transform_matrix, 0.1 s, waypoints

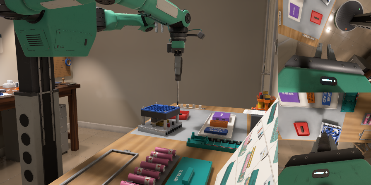R 587 107 245, -1 1 -100, 25 -97 -1, 29. L 415 341 442, 0 -1 -100, -96 -27 0, 18. Base. Camera 877 -852 309, -43 89 -15, 90 44 -1
right matrix: 0.969 0.246 -0.010 0.587 0.246 -0.969 0.006 0.107 -0.008 -0.008 -1.000 0.245; gripper: 0.029
left matrix: 0.272 -0.962 -0.002 0.415 -0.962 -0.272 -0.009 0.341 0.008 0.004 -1.000 0.442; gripper: 0.018
base: 0.000 0.000 0.000

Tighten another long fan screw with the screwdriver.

right matrix: 0.999 0.048 -0.010 0.587 0.048 -0.999 0.007 0.107 -0.009 -0.007 -1.000 0.239; gripper: 0.000
left matrix: 0.282 -0.959 0.000 0.414 -0.959 -0.282 -0.010 0.341 0.010 0.003 -1.000 0.441
